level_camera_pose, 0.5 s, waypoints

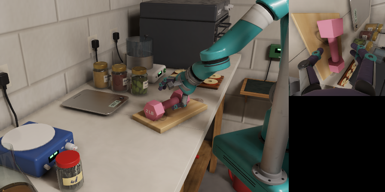R 80 380 857, -51 72 47, -46 -69 56, 64, tips 0 -40 122, 10 39 123, -10 39 123. Camera 1372, 0 40 92, 100 1 0
R520595464449572547454431556064t500500500i500500500m500500500

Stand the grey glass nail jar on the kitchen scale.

R492589425432571520474452584076t500494500i500506500m500506500
